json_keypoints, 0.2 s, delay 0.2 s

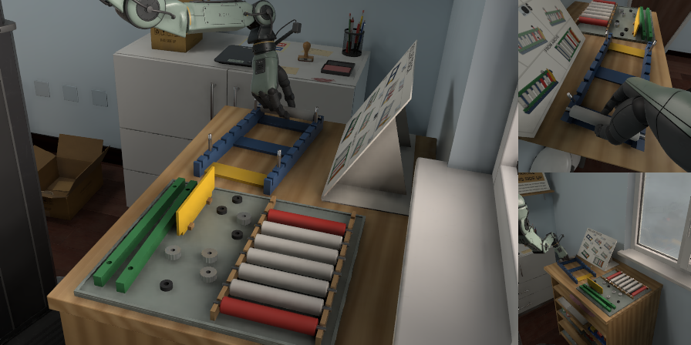R 465 553 53, 37 38 -85, 15 -92 -35, 10, tips 20 36 148, 21 77 149, 8 54 76, -14 52 67. Base. Camera 1153 -718 668, -45 74 -49, 84 54 4
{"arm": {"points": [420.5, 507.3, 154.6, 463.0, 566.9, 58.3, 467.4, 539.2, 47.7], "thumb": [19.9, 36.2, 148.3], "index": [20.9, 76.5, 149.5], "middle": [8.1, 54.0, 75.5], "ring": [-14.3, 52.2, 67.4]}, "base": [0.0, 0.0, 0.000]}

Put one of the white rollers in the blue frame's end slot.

{"arm": {"points": [420.6, 506.5, 142.5, 463.8, 561.5, 44.5, 466.7, 543.0, 37.4], "thumb": [20.4, 38.1, 147.8], "index": [21.4, 74.6, 149.0], "middle": [8.0, 53.3, 76.2], "ring": [-13.8, 51.6, 67.3]}}
